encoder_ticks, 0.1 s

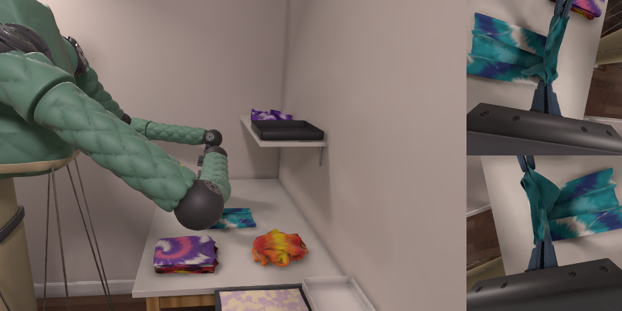R joints 53 16 -85 99 -116 68 -4, 588 212 928, -11 38 -92, 98 -9 -16, 4. L joints 16 54 -32 106 77 -87 117, 603 367 929, -18 -36 -92, -98 9 16, 4. Torso joints 920. Base. Camera 443 -1068 1472, 19 94 -27, 98 -19 2
2651,2235,1078,3170,732,2818,1998,4,2226,2665,1687,3254,2922,1058,3376,4,920,0,0,2048

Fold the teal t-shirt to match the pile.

2659,2229,1093,3125,776,2816,1952,2,2270,2634,1672,3207,2921,1024,3370,1,920,0,0,2048
